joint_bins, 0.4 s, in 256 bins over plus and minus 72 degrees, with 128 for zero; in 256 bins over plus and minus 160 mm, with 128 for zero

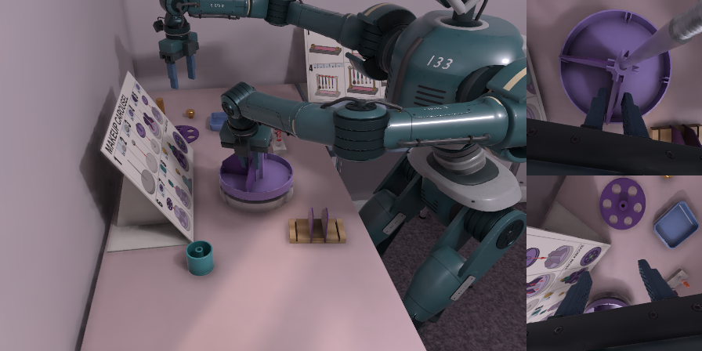R joints 103 63 -95 68 -88 99 -123, 499 -492 976, -1 -2 -100, -79 -61 2, 66. L joints 90 -10 -99 63 -69 71 -59, 419 -175 864, -20 -26 -94, -79 61 0, 22. Torso joints 331. Base. Camera 731 677 1441, -31 -77 -56, -93 38 0

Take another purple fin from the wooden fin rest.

128 128 128 128 128 128 128 153 133 129 131 129 130 132 129 51 128 128 128 128
